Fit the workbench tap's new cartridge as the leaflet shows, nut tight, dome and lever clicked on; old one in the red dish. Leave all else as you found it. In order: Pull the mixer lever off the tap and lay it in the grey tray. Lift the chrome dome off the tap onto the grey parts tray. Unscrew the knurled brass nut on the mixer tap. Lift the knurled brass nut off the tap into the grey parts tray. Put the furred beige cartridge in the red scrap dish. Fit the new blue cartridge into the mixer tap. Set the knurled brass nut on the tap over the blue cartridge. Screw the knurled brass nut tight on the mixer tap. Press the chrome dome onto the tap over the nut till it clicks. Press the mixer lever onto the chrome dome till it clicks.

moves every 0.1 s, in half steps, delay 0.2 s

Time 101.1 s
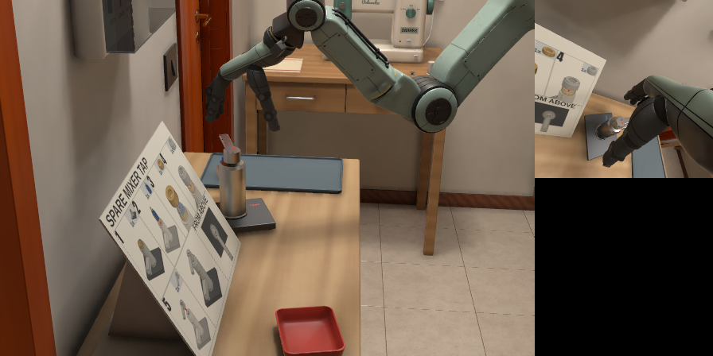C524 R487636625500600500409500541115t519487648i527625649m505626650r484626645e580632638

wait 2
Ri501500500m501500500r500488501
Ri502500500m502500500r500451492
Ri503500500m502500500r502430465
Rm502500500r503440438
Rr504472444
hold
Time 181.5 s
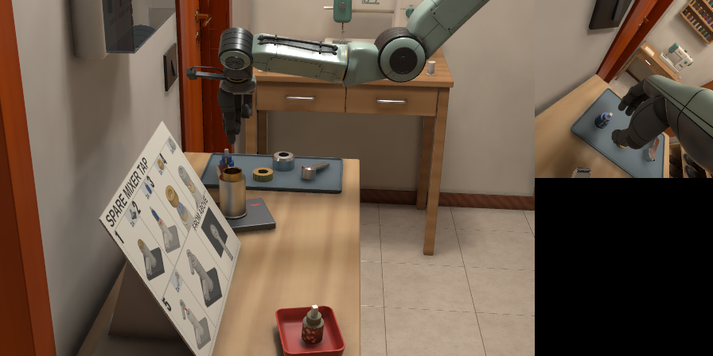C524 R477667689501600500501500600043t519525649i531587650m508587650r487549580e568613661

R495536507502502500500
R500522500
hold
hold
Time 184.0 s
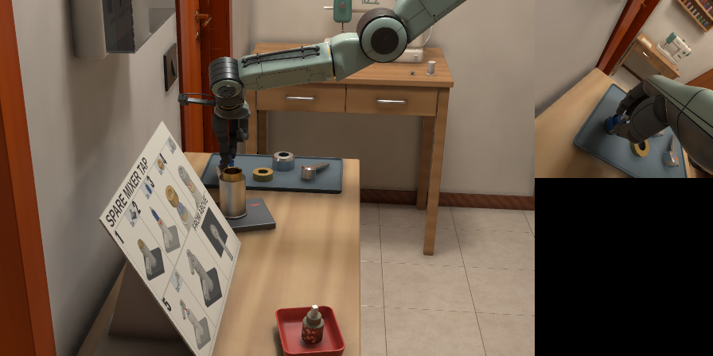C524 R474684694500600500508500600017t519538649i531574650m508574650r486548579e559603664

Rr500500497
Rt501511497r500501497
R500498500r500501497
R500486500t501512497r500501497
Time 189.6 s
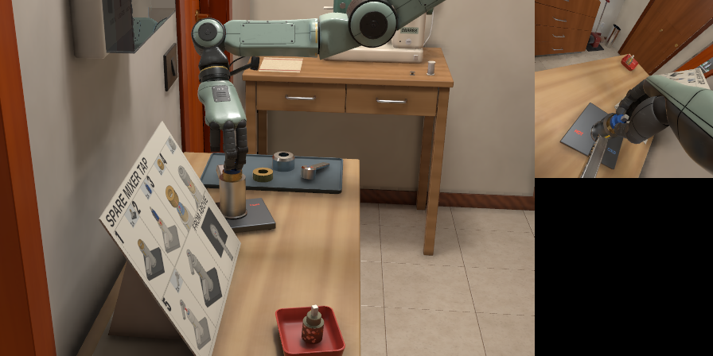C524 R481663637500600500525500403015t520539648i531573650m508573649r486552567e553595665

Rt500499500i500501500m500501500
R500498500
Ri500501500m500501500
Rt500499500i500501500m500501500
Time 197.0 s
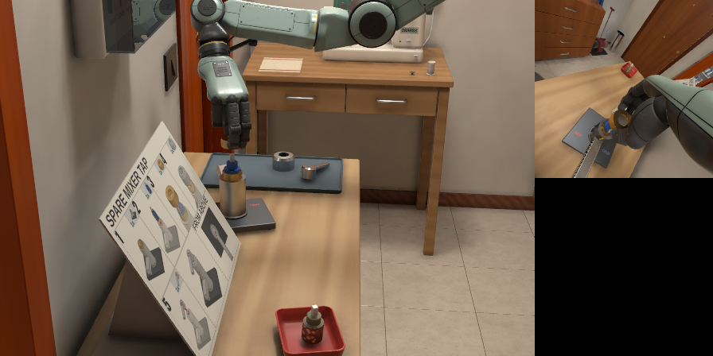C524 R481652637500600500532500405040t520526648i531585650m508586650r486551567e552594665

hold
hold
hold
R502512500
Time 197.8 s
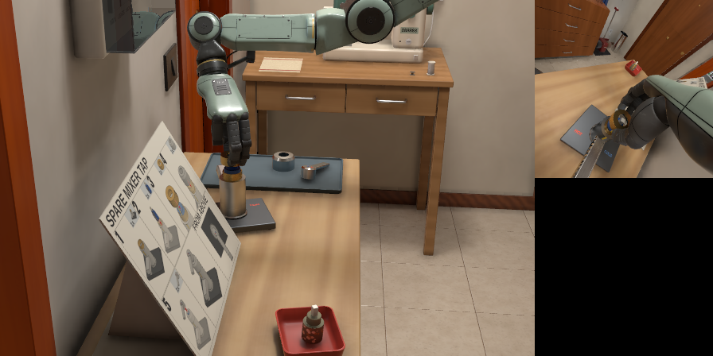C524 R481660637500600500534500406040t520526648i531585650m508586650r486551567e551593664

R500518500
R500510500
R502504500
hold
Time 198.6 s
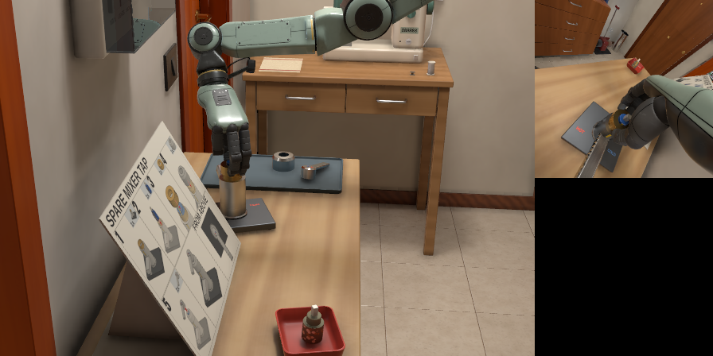C524 R481665637500600500534500406040t520526648i531585650m508586649r486551567e550591664

R500504500500548500500
R500502500500552500500t501514497i498493498
R500502500500554500500
R500504500500562500500t501515497
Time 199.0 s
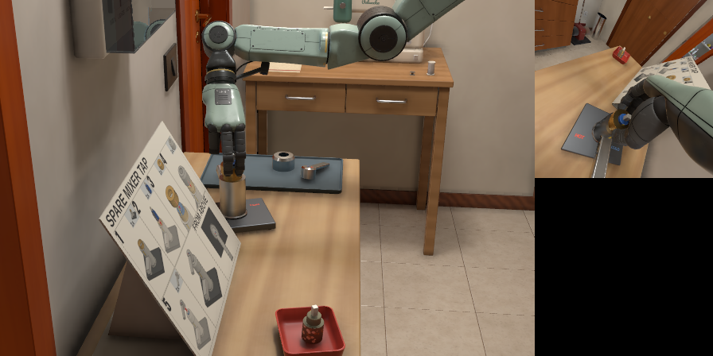C524 R481665637500600500505500400040t520526648i531585650m508586649r486552567e560605665

R500502500500572500500
R502502500500576502500
R500502500500576502500
R500502500500572500500
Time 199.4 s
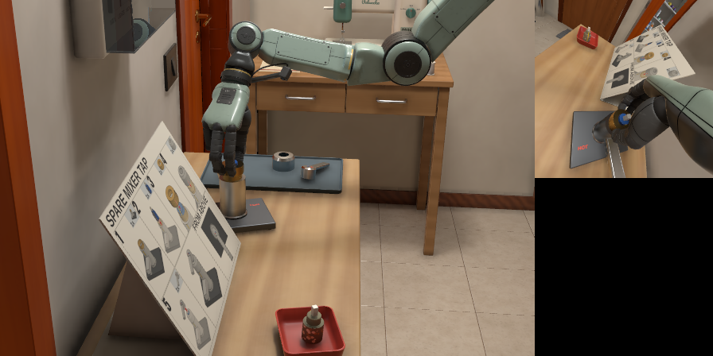C524 R481665637501600500459501409041t520526648i531585650m508586649r486552567e574618665

R500502502500570500500
R500502502500568502500
R502502502500566502500
R502502502500564500500
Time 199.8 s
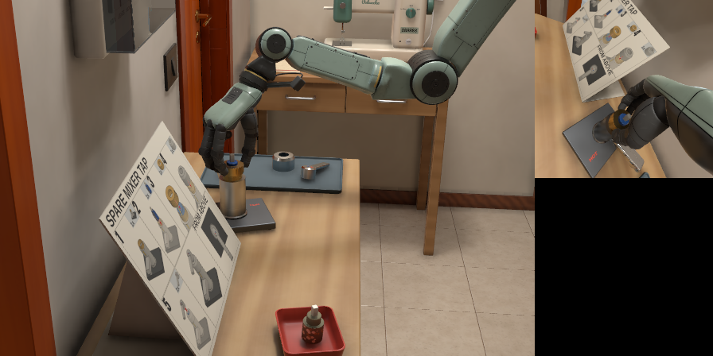C524 R481665637501600500417500445041t520526648i531585650m508586649r486552567e587626662

R500502502502562500500
R500502502502564500500
R502502500502564500500
R502502500502564500500
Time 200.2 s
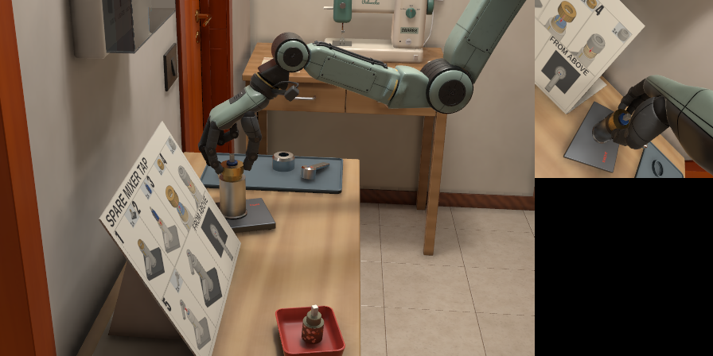C524 R481665637500600499400500491041t520526648i531586650m508586649r486552567e593629657

R502502502500566500500
R502502502500566500500
R502502502502568498500
R502502502500572498500
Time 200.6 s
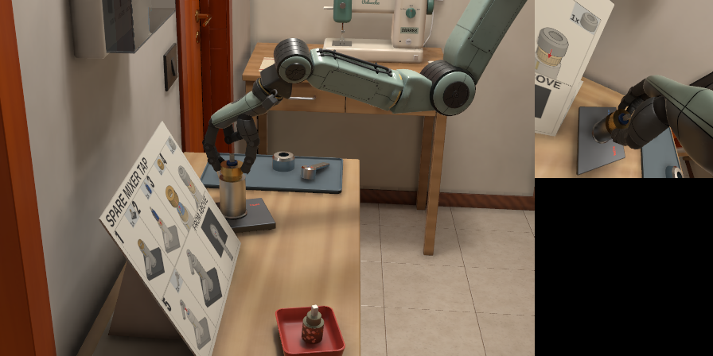C524 R481665637500600499409500541041t521526648i531586650m508586649r486552567e592628651

R502502502500574498500
R502502502500574498500
R502502502502572498500
R502500500502570498500
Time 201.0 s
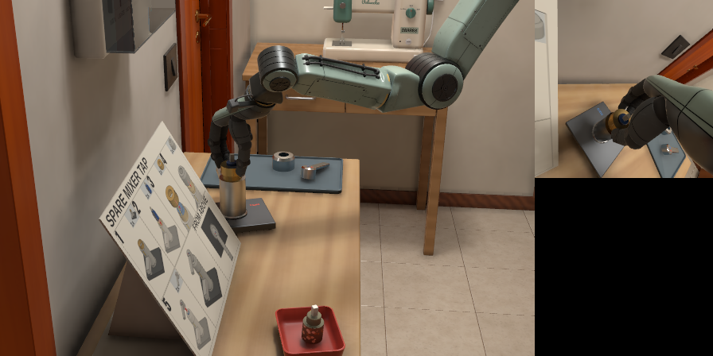C524 R481666637500600499443500582041t521526648i531586650m508586649r486552567e582621644

R502502502500558500500
R502502502498544500500t498515497i499492499
R502500502498526498500
R502500502500510498500
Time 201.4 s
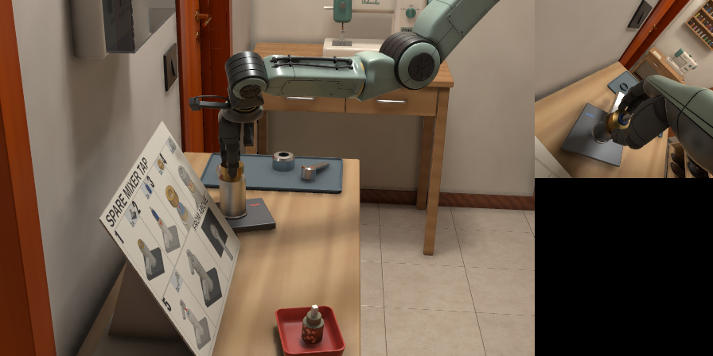C524 R481666637499600500492500600041t521526648i531585649m508586649r486552567e569608637

hold
R504502501
Rt500514498i499494499m500495499
R502502500498494500500t500506499i500497499m500498499
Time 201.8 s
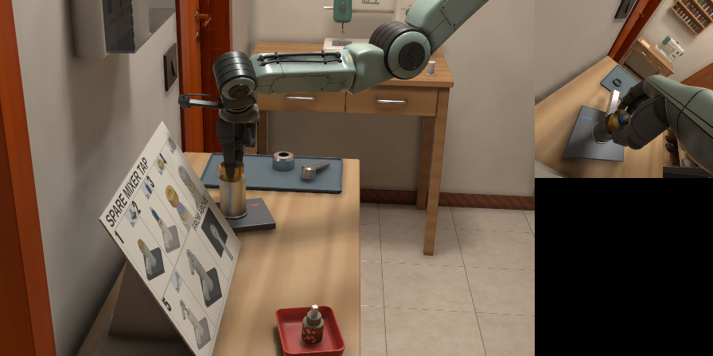C524 R481665637500600501504499600041t520525648i531585650m508586649r486552567e564604636

R502504500498488500500t499500500i499500500m499500500
R502504498500486500500t500499500i500501500m500501500
R500504498500486500500
R498502498500470500500t499500500i500501500m501502500
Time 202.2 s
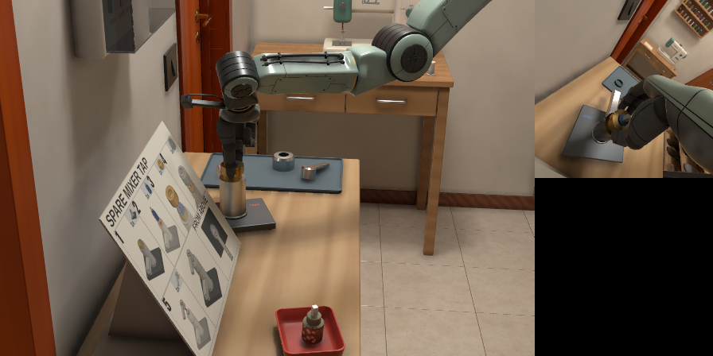C524 R481666637500600500499500600043t520524649i531585650m508586649r486552567e566605637

R498502500500448500500t499499500i500502500m500502500
R500500500498438500500t499497500i500503500m500503500
R502498500498430500500
R500498500500424502500t500499500i500502500r500498504
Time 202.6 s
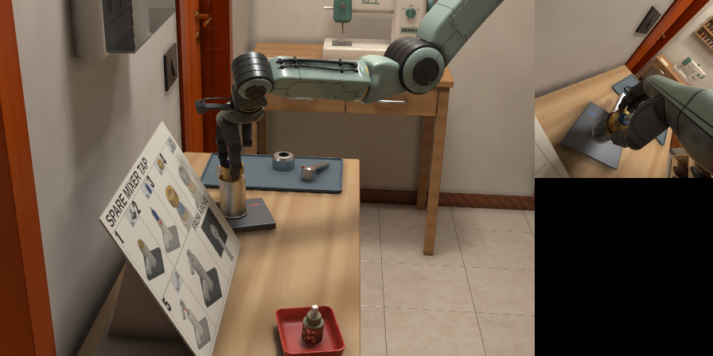C524 R481666637500600500471500596046t520523649i531588650m508588649r486552567e572612639

R500500500500424502500r500497507
R500500500500426502500i500501500m500501500r500497509
R500500500500428502500r500498508
R500500500498432502500
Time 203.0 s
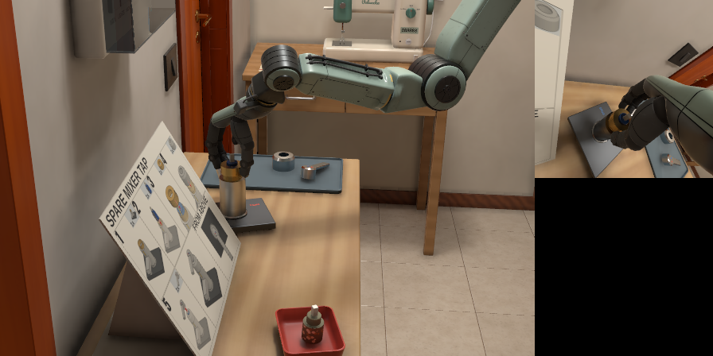C524 R481666637501600500424500565050t519521649i531590650m508590649r487549572e585623646

R500500500498434502500r500500503
R498500500498434502500
R498500500498436500500
R500498502498436500500
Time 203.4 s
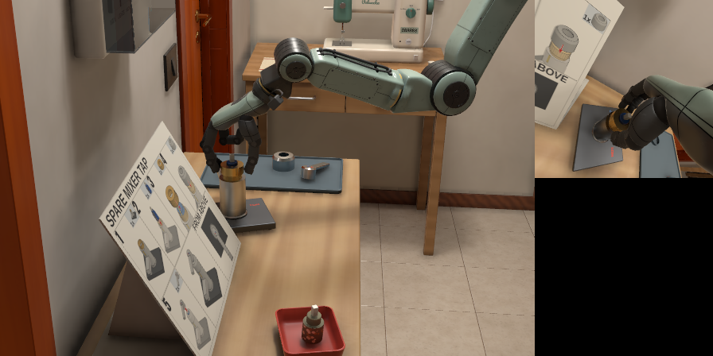C524 R481666637500600501402500518051t519521649i531591650m508591649r487548579e593628653

R498498500498436502500
R498498500498436502500
R500498500498436500500
R498498500498436500500
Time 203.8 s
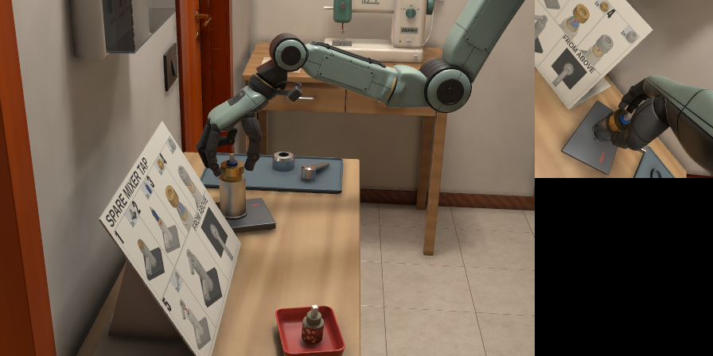C524 R481666636500600501405500469051t520521649i531591650m508591649r487548579e592629659

R498500500498434498500
R498500502498432498500
R498498502498430500500
R500498500498428500500
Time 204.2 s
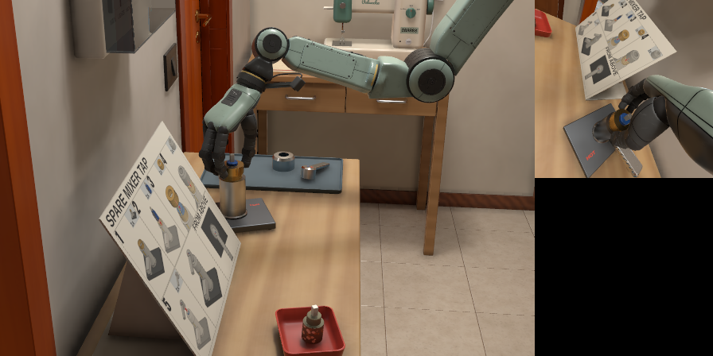C524 R481666637500600501432501426051t520521649i531591650m508591649r487548579e584624663

R500498500498428498500
R498496500498434498500
R498496500498444498500
R500498500500450498500
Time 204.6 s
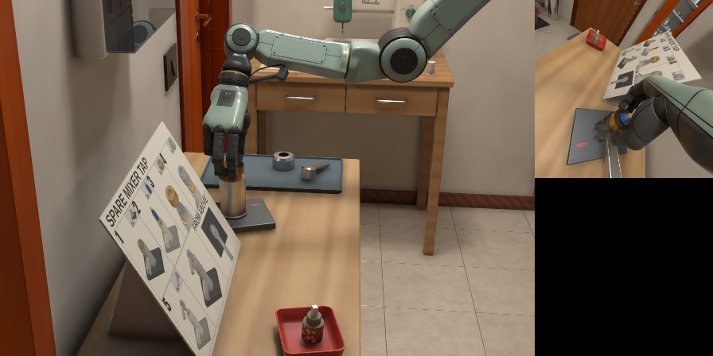C524 R481666637499600500480500402051t520521649i531591650m508591649r487548579e570614665

R500498500500452500500
R500498500500456500500
R500498500500462500500
R500498498500476500500
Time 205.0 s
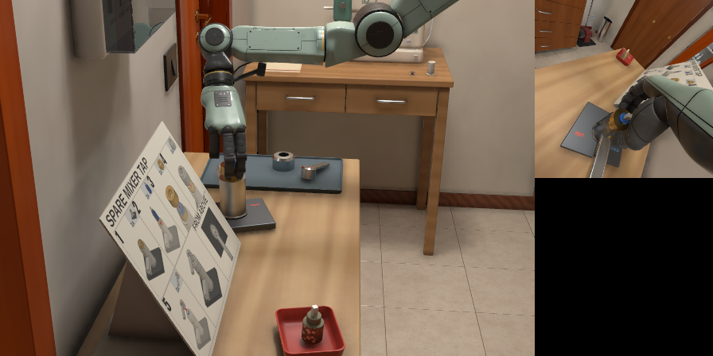C524 R481666637500600500520500402051t520521649i531591650m508591649r487548579e557601665

R500498500500490498500
hold
hold
R500500500500504500500t500501500i500499500
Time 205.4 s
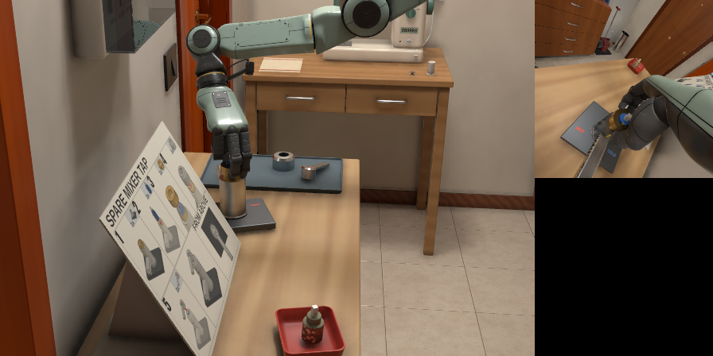C524 R481666636500600500535500406051t520521649i531591650m508591649r487548579e549590664

R500500500t500505500i500496500m500497500
R502500500500504500500i500495500m500496500
R500498500500508500500t500505500i500495500m500496500
R500500500500522500500t500499500m500496501
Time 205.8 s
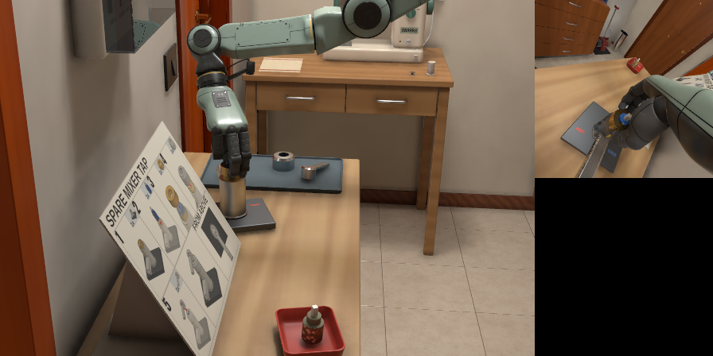C524 R481666637500600500533500406047t520523649i531588650m508590649r487548579e549590664

R500500500500534500500t500505499m500499500
R502500500500540500500t501511498i499495499m500497499r500500497
R500500500500542502500t502517497i499493499m500495498r500500496
R500500500500546502500t502515497i499493498
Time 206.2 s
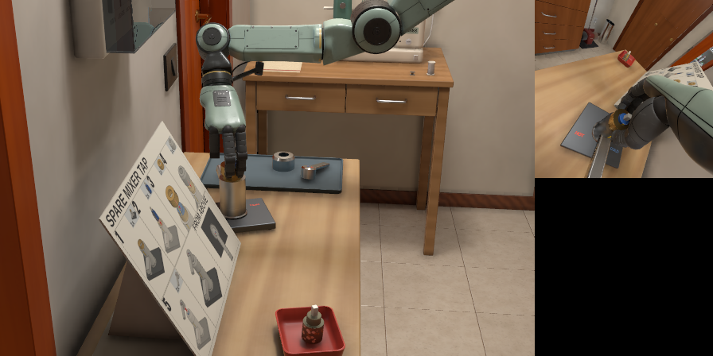C524 R481666637501600500518500402044t519524649i531586650m508587650r487548579e555599665

R500500498500556500500t502516497i499491498m500493498r500500497
R500500498500564500500r500500497
R500500498500568500500r500500497
R500500498500572500500r500501497
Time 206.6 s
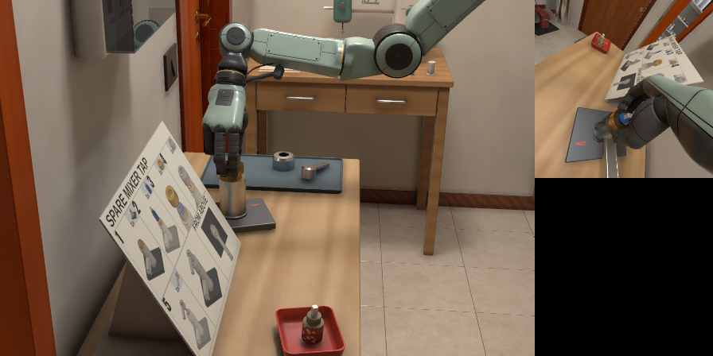C524 R481666637501600500474500403041t519526648i531585650m508586649r487548575e567612666

R500500498500574502500r500501497
R500500498500570502500
R500500500502568500500t503516497r500501497
R500500500502566500500
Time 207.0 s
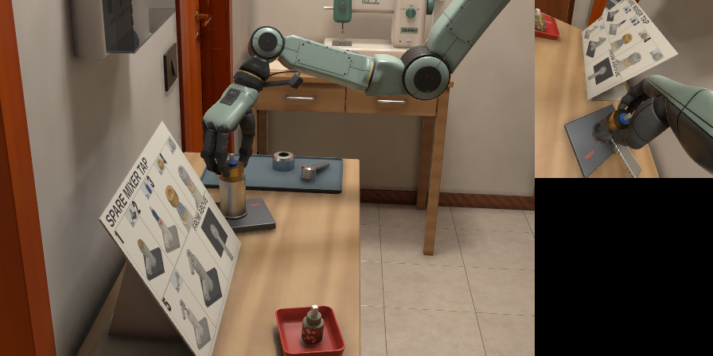C524 R481666637500600499427500431041t519526649i531585650m508586649r487549571e582623663

R500500498502564502500
R500498498502564500500r500502499
R500498500502564500500
R500500500502564500500
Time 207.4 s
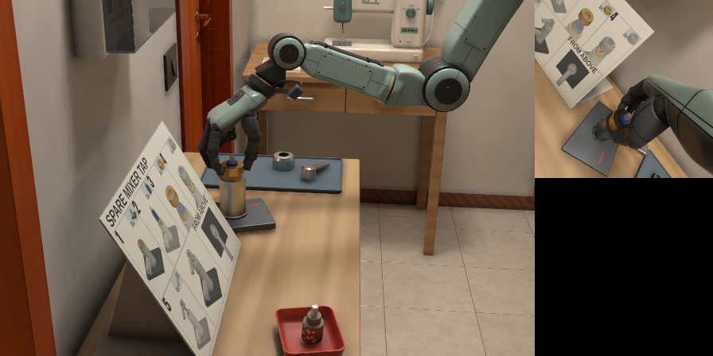C524 R481666637500600499403500476041t519526649i531585650m508586649r487550568e592628659

R500500498502564500500
R500500498502564500500
R500498500502566500500
R498498500502568498500
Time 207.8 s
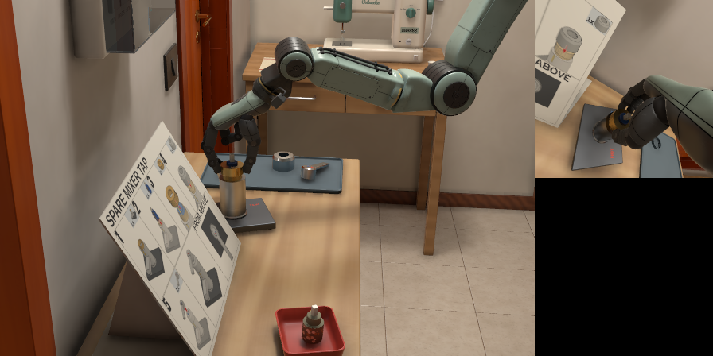C524 R481666637500600499402500519041t519526649i531585650m508586649r486552568e593629654

R498500500502568498500
R500500500502572498500
R500498500502576498500
R498498500502574498500
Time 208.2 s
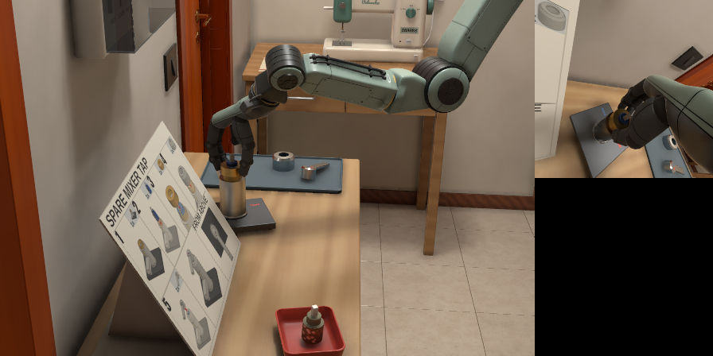C524 R481666637499600499429500570041t519526649i531585650m508586649r486552568e588625648

R500498500500572498500
R500498500500568498500t503515497
R500498500501556496500
R500498500501542496500
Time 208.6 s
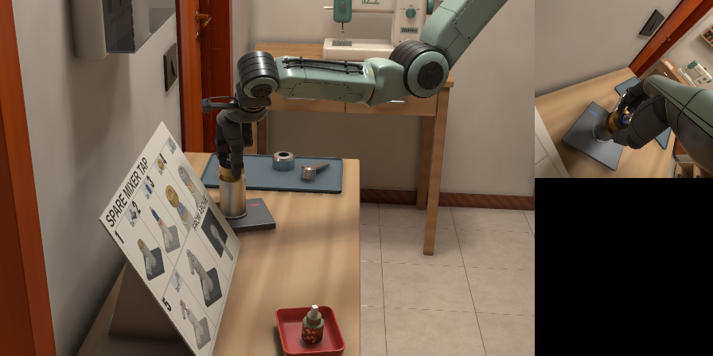C524 R481666636499600499477500597041t519526649i531585650m508586649r486552568e575615640

R500498500500524498500
hold
hold
hold
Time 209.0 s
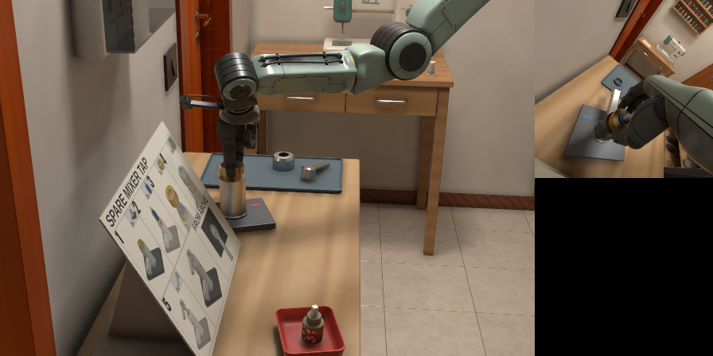C524 R481666636499600500503500600041t519526649i531585650m508586649r486552568e565604636

hold
hold
R500496500
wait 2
R500498500500494500500t501508499i499495499m500497499
R500498500500488500500t500501500i500499500m500499500
R500498500500488500500t500499500i500501500m500501500
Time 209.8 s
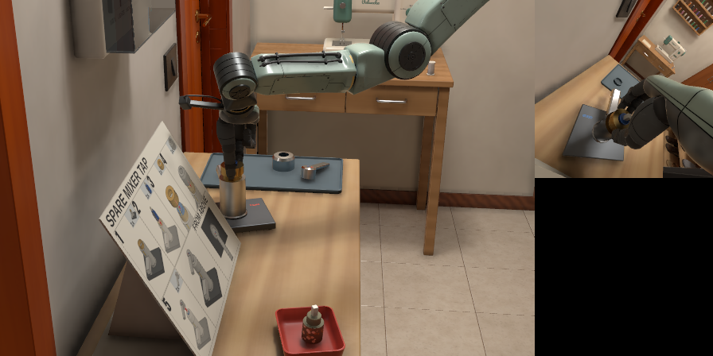C524 R481666636500600500503500600041t520526649i531585650m508586649r486552568e565604636

R500498500500486500500
R500500500500466500500t500499500i500501500m500501500
R502502500500444500500i500501500m500501500
R502500500500434500500t500497500i500504500m500504500
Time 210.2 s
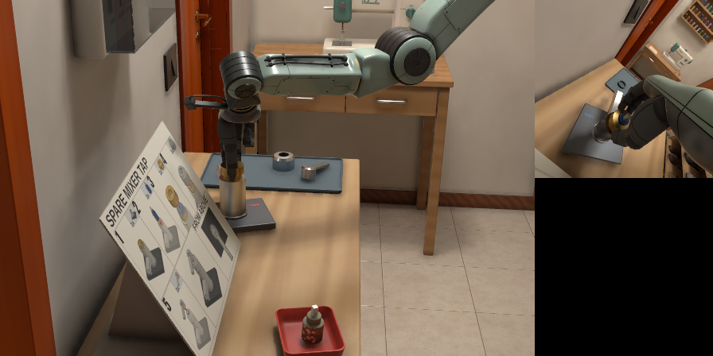C524 R481666636500600500490500600044t520524649i531587650m508587650r486552568e567607637

R502500500500428502500t500497500
R502502502500424502500m500502500r500499502
R502502502500426500500t500499500r500498506
R500502500500428502500r500499506
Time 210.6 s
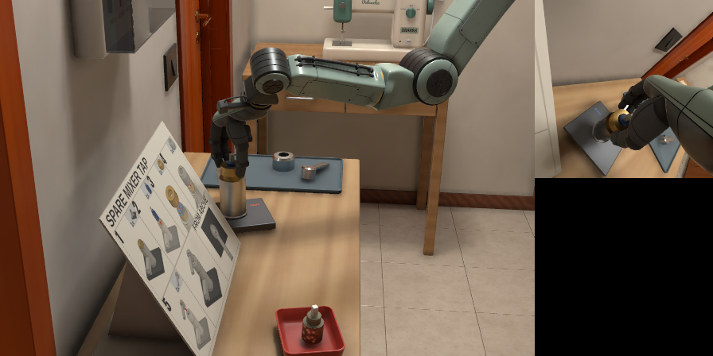C524 R481666636500600500441500581050t520521649i531591650m508591650r486552568e580619643

R500502500500430502500r500499507
R502500502498434500500r500499506
R500500500498434500500i499500500r500498505
R500502500498436502500
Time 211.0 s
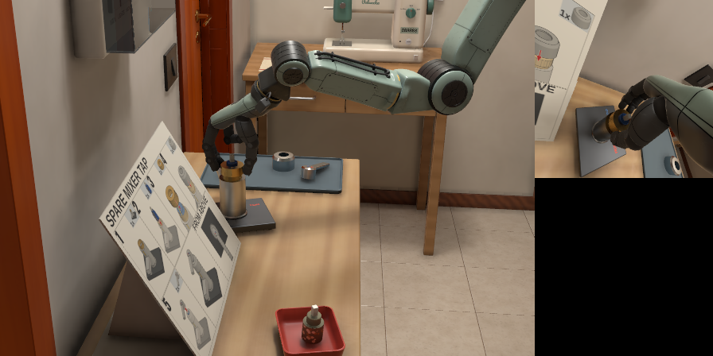C524 R481666636500600501407500538051t520521649i531591650m508591650r487550575e591627650

R500502500498436502500
R500502502498438500500
R500502502498438500500
R500500500498436500500
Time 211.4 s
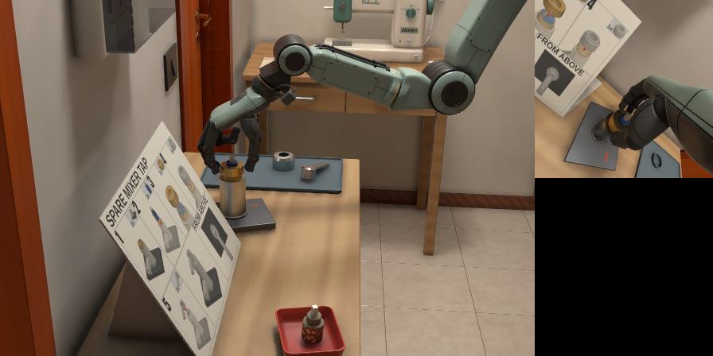C524 R481666636499600501401500489051t520521649i530591650m508591650r487548579e593629656

R500500500498436498500
R500500502498434498500
R500502500498432498500
R500500500498432498500
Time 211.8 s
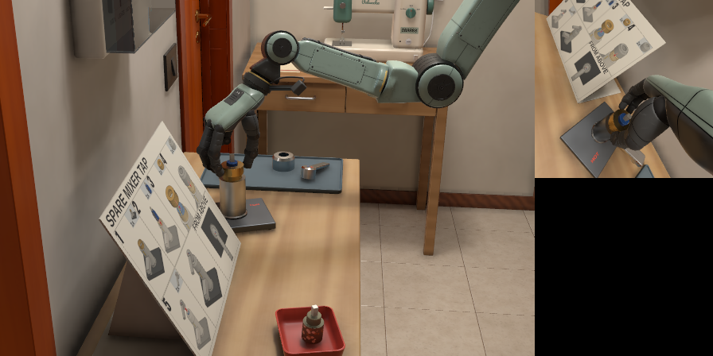C524 R481666637499600501418500443051t520521649i530591650m508591650r487548579e589627661

R500500500498430498500
R500500500498428498500
R500500502498428498500
R500498500498438498500
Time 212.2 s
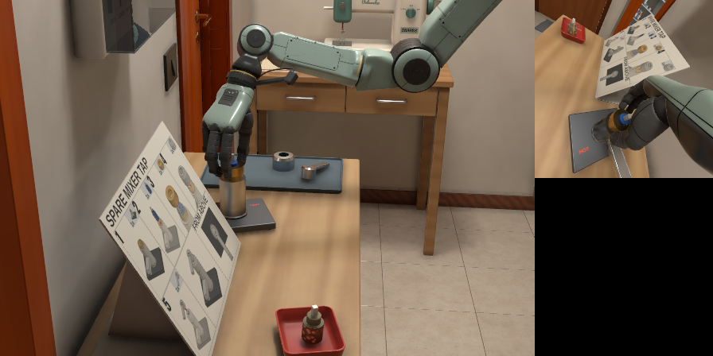C524 R481666637499600501459500409051t520521649i530591650m508591650r487548579e577620664

R500498500498448498500
R502498500500452498500
R502498500500452498500
R500498500500456498500
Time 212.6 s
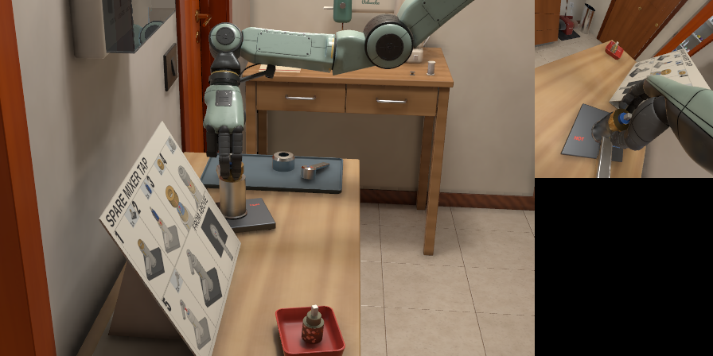C524 R481666637499600500504500400051t520521649i530591650m508591650r487548579e562607666

R500498500500466498500
R500498498500480500500
R500498500
hold
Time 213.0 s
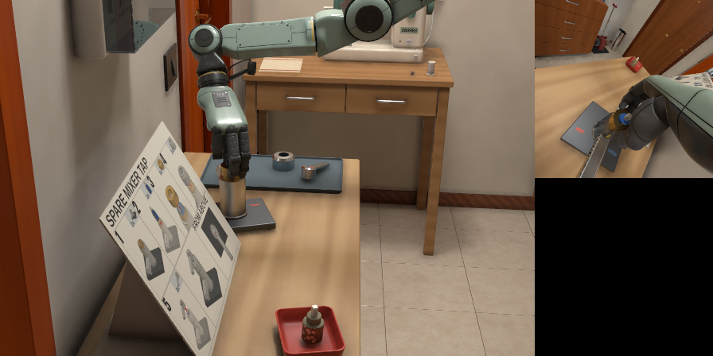C524 R481666637500600500533500406051t520521649i530591650m508591650r487548579e551592664

hold
R500500500500502500500t500502500i500498500m500498500
R500500500500504500500t500506500i500495500m500495500
R500500500500504500500
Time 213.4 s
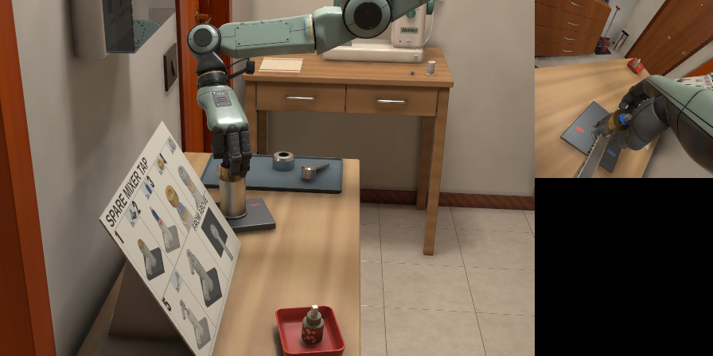C524 R481666637500600500534500406051t520521649i530591650m508591650r487548579e550590664

R500500500500508500500t499500500i500495500m500495500
R500500500500522500500t500504499i500499499m500500499
R500500500500534500500t501510498i500497499m500498499r500500497
R502500500500540500500t502517497i499495499m500495498
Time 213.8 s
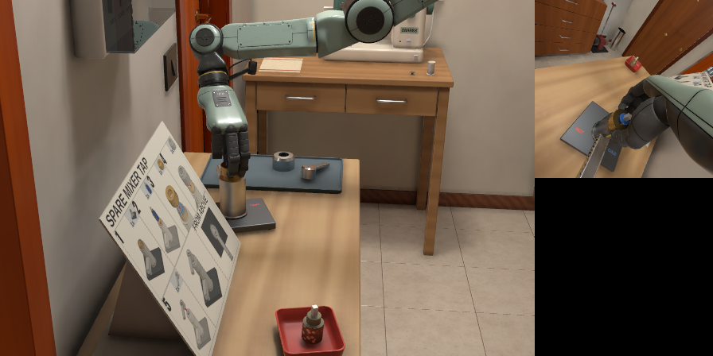C524 R481666637500600500530500405044t519524649i530587650m508587650r487548579e551593664

R502500500500542500500t502515497r500500496
R502500498500546500500t503515497i499493499m500493498r500500497
R502500498500556500500i499492498r500500497
R500500498500564500500r500500497
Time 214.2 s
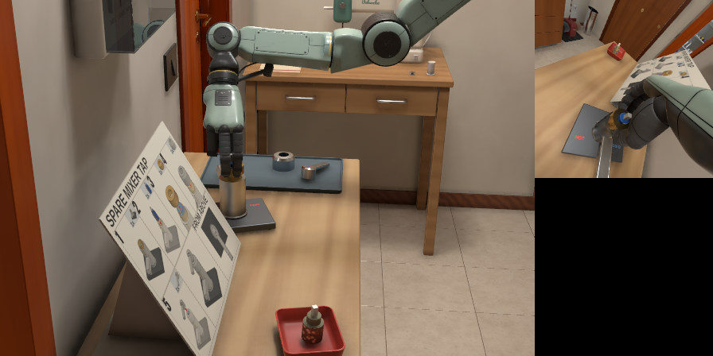C524 R481666637500600500502500400042t519526648i530587650m508587649r487548576e561606666

R500500498500568500500r500501497
R502500498500572502500
R502500498500574502500t503515497i499493499r500501497
R500500498500570500500
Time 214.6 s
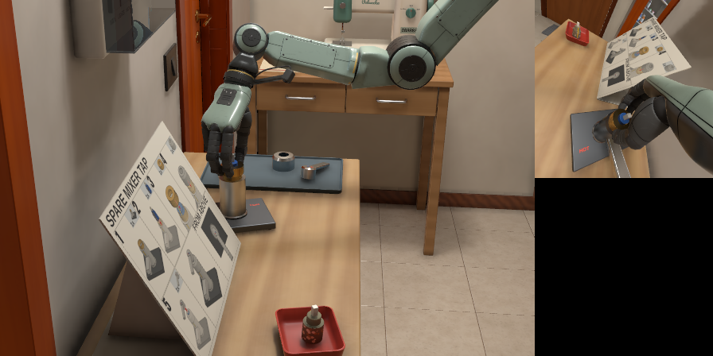C524 R481666637501600500450500414041t519526648i530586649m508586649r487549572e575618665

R500500498502568500500r500501497
R500500498502566500500
R500500498502564502500
R500500498502564502500r500501499
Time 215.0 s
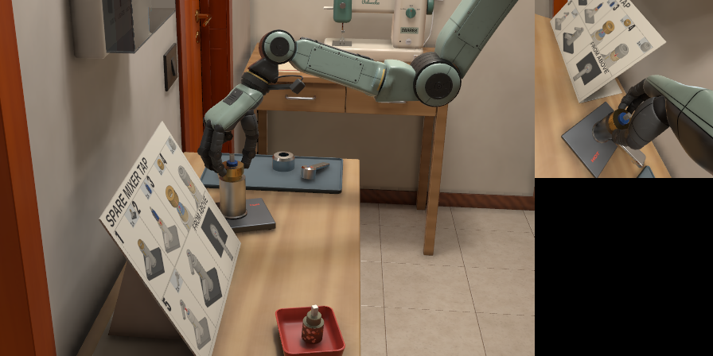C524 R481666637501600500412500452041t519526648i530586650m508586649r487550569e588626662

R500500498502564500500
R500500498500566500500
R498500498502564500500
R498500498502564498500
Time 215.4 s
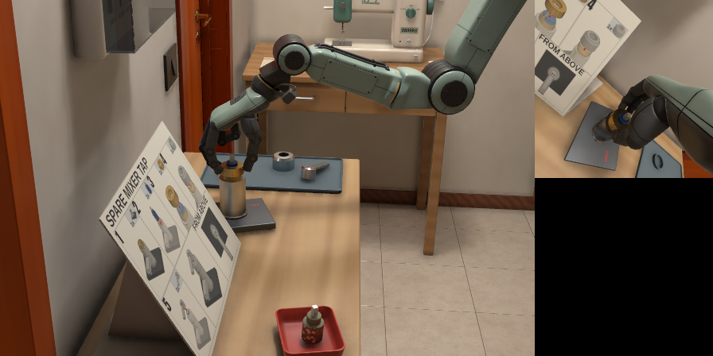C524 R481666637500600499400500500041t519526648i530586650m508586649r486551567e593629657

R498498498502566498500
R498500498502568500500
R498500498502570500500
R498498498502574498500
